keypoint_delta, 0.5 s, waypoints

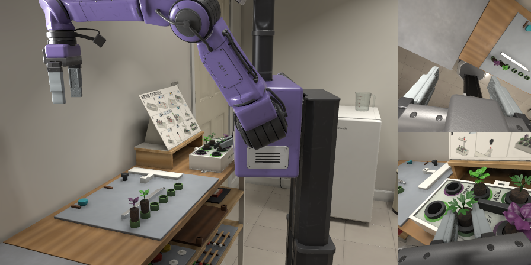R 110 511 1789, -91 40 -13, -14 1 99, 28. L -326 129 912, 0 100 0, 7 0 100, 94. Base. Camera 613, 0 24 97, 100 1 0

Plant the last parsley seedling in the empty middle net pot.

R501502500501501485497502515 L500500500 B500500500
